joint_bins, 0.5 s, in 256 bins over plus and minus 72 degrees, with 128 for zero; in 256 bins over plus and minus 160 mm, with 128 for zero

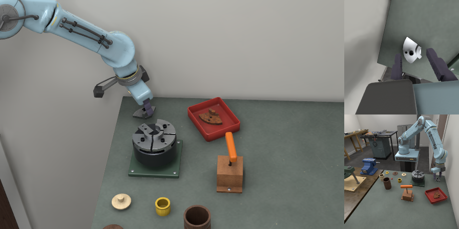R joints -50 53 -11 83 4 36 -9, 535 440 38, 20 14 -97, 56 -83 0, 48. Torso joints 582. Camera 784 -719 1058, -10 73 -68, 99 10 -5

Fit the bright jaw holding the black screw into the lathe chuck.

129 132 129 127 129 126 129 171 128
